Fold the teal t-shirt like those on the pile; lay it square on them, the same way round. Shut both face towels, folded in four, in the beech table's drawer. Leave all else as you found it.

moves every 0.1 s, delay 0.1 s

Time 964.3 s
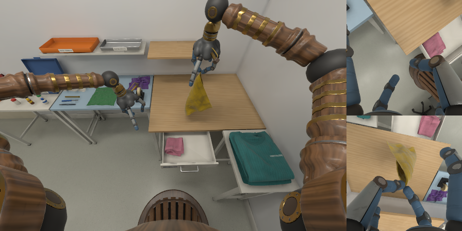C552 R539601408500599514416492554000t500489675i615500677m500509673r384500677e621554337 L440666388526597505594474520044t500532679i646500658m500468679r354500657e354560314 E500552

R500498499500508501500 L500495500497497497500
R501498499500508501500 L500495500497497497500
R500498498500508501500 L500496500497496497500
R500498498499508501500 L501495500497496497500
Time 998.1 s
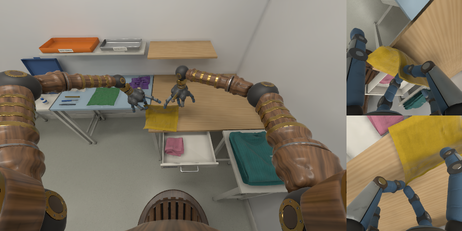C552 R513677417498600504472495596000t500490674i615500677m502509673r384500677e593590347 L449684415545589506497495600000t500510674i624500674m500492673r384500677e372567332 E500552

R501481494 L502479494
R502480493499500499500 L502479493
R502479493 L501479493
R501479492 L501479492499500500500
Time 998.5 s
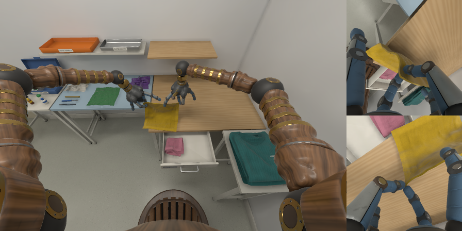C552 R513670415499600504472496596000t500490674i615500677m502509673r384500677e595585347 L449676414545589506497495600000t500510674i624500674m500492673r384500677e371560330 E500552

R501479491 L501478491
R501478490499500500500e501489502 L502478490499501500500
R502478489e503488501 L502477489498501500500
R502478488499500500500e504489500 L501477488
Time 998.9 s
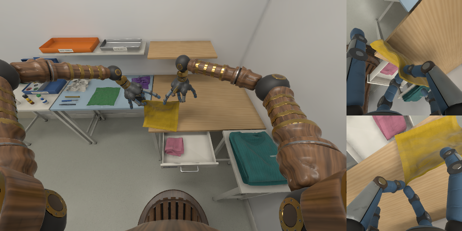C552 R513660411499600503471497596000t500490674i615500677m502509673r384500677e598581347 L449666410545589505497496600000t500510674i624500674m500492673r384500677e368553328 E500552

R501477485498500500500 L501477486499500500500
R501478483 L502478483
R501479483 L501479483499500499500
R501481483499500499500 L501481482498500499500
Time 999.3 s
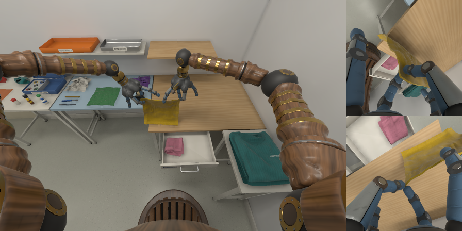C552 R513651405499600502471498596000t500490674i615500677m502509673r384500677e601576346 L450656404545589503497498600000t500510674i624500674m500492673r384500677e366545324 E500552

R501484482498500499500 L501483482
R502486481e504493499 L501485482
R502486480e506494498 L502486480499501500500
R502487479e506495498 L502487479
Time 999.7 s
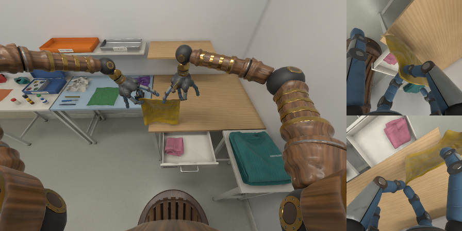C552 R513643398500600500471500596000t500490674i615500677m502509673r384500677e604572346 L450649396546589502497499600000t500510674i624500674m500492673r384500677e363538319 E500552

R502488478e505497498 L502488478
R501489478e505497498 L502489478
R501492478e507498497 L501492478
R502495478e504500498 L501494478
